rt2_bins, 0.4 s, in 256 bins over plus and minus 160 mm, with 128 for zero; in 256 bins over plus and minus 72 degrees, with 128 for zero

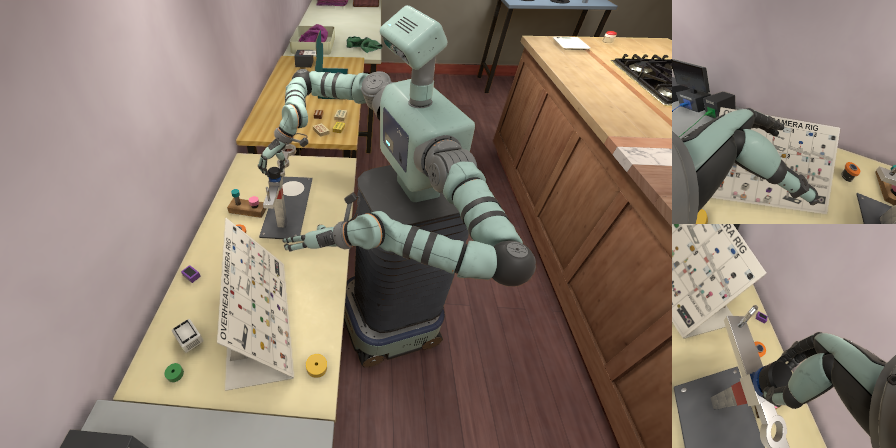R 459 -145 1028, -1 0 -100, 99 13 -1, 34, tips 13 16 104, 18 63 105, 3 64 105. L 442 251 1102, 25 -78 -57, -96 -29 -2, 81, tips 13 10 103, 18 -89 104, 3 -89 105. Base. Camera 540 883 1762, -20 -68 -70, -96 29 -1

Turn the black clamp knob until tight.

0 130 128 129 128 128 64 137 128 115 131 129 139 130 128 135 129 128 128 128 128 128 128 0 128 128 128 128 128 128 128 128 128 128 128 128
